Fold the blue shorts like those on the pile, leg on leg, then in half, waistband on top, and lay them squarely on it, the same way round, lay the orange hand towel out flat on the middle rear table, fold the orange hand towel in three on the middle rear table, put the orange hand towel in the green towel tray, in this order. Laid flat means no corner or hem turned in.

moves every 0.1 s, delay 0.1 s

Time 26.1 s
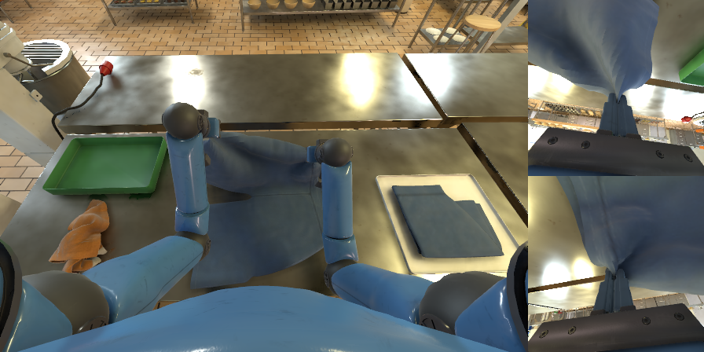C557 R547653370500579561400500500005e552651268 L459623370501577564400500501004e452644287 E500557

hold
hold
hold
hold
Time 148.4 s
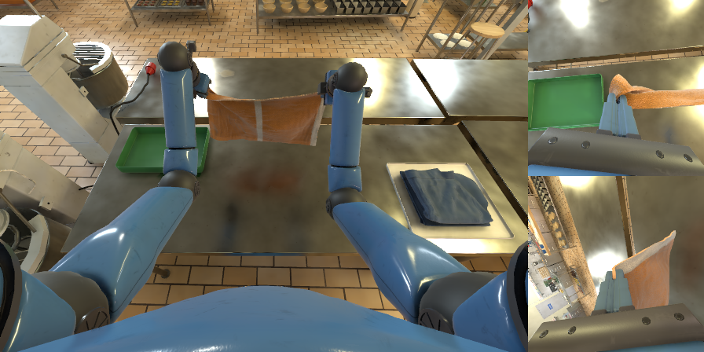C557 R555621413501571571499571429003e554628308 L447621413501583556596515477004e446620317 E500557

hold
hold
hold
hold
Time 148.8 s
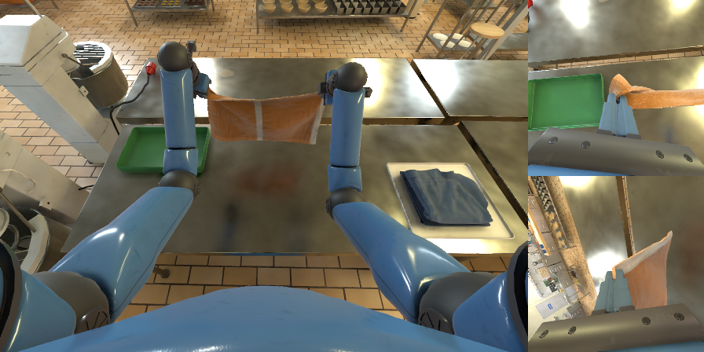C557 R555621413501571571499571429003e555628308 L447621413501583556596514477004e447620317 E500557

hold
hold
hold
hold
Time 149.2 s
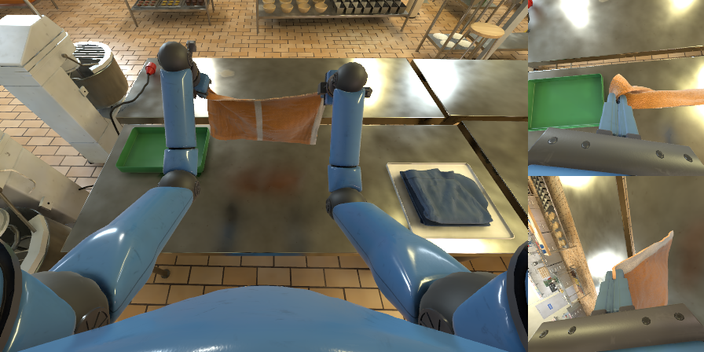C557 R555621413501571571499571429003e554628308 L447621413501583556596515477004e447620317 E500557

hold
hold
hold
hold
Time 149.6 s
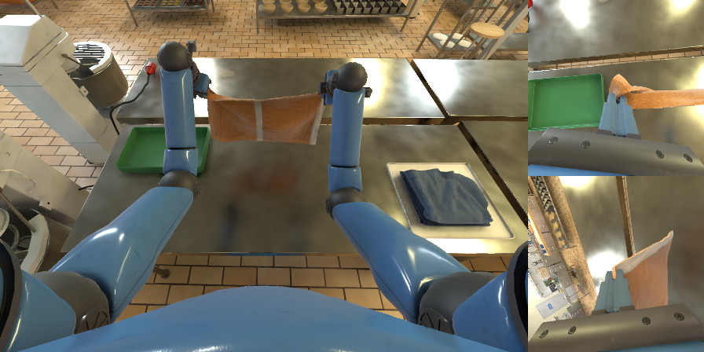C557 R555621413501571571499571429003e554628308 L447621413501583556596515477004e447620317 E500557

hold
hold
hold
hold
